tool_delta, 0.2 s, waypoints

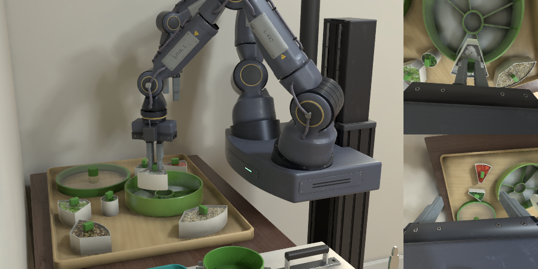R -102 318 1583, 0 100 0, 33 0 -94, 110. L -128 449 1273, 0 100 0, 97 0 -24, 12. Base. Camera 595, 0 28 96, 100 1 0

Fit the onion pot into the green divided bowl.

R500500500 L500500507500500500497 B500500500
